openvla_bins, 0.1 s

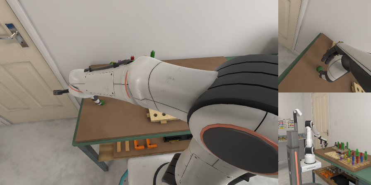R -215 26 706, -1 62 78, -10 -78 62, 39, tips 21 36 177, 34 97 178, 9 96 178, -14 57 94, -31 55 85. Base. Camera 629, 0 -65 -76

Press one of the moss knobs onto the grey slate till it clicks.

128 132 133 130 127 129 57 128 131 128 128 126 128 128 126 128 128 128 128 128 128 128 128 128 128
